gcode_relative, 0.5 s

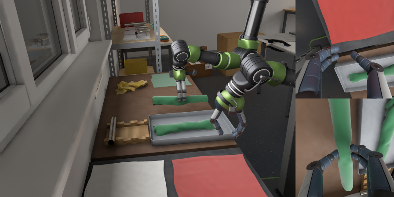R 475 -146 878, 0 17 -98, 1 98 17, 25, tips 0 -21 146, 12 21 147, -12 21 147. L 378 230 898, 0 0 -100, 94 -34 0, 28, tips 0 23 145, 12 -22 147, -12 -22 147. Base. Camera 670 988 1370, -3 -92 -39, -100 6 -7

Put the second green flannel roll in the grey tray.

T1 G91 G1 X0.2 Y0.4 Z-0.1 A0.0 B0.0 C0.0 S10.2
T2 G91 G1 X0.2 Y0.4 Z-0.2 A0.0 B0.0 C0.0 S28.3
M100 (base) 0.8 20.0 0.0
